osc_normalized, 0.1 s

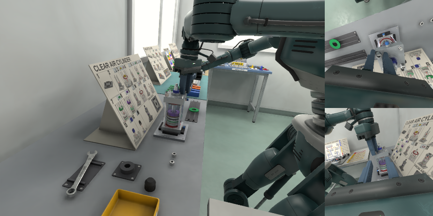R 424 -256 967, 12 99 -1, 99 -12 0, 34. L 418 -91 948, 1 0 -100, 53 85 1, 21. Base. Camera 376 608 1143, 16 -92 -37, -98 -20 7

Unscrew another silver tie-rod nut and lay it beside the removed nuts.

[0.000, 0.000, 0.000, 0.000, 0.000, 0.000, 0.38, 0.000, 0.001, -0.002, 0.000, 0.000, 0.000, 1.00, 0.000, 0.000, 0.000]
